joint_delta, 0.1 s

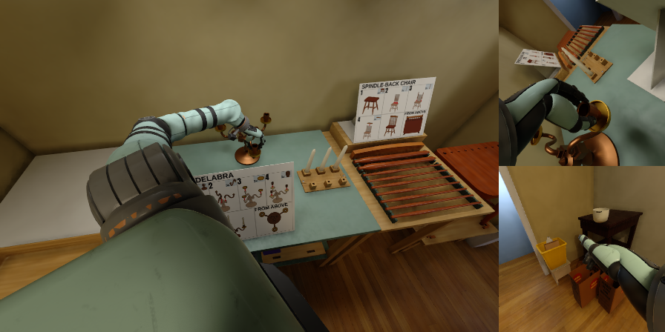R joints -28 44 44 99 55 -53 89, 277 -708 336, 74 6 -67, 8 -100 0, 0, tips 54 81 67, 19 68 88, 4 70 94. L joints 5 67 -13 74 111 -57 -34, 403 531 203, -1 3 -100, -89 46 2, 24, tips 14 -22 104, 20 -58 105, 5 -58 105. Torso joints 419. Base. Head 54 50. Camera 37 61 787, 37 52 -77, 81 -59 0

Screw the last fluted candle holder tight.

R501500500500499499501500t500500500i500500500m500500500 L618452491327655230241485t499492498i499503499m500504498 B500500500 E500500
